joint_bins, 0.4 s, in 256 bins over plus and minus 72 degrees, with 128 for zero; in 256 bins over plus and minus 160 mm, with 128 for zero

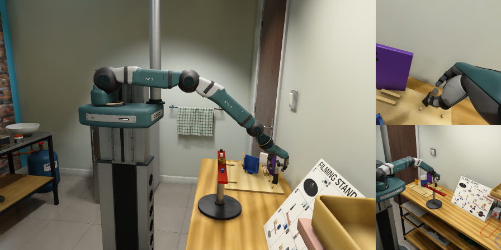R joints -98 83 47 11 24, -69 757 87, -25 5 -97, 20 98 0, 18, tips 15 23 124, 15 70 126, 6 43 74. Torso joints 836. Base. Camera 1005 472 511, -97 -13 -21, -14 99 2

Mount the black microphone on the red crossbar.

128 129 126 128 128 35 128 131 128 128 127 128 128 128 128 128 128 128 128
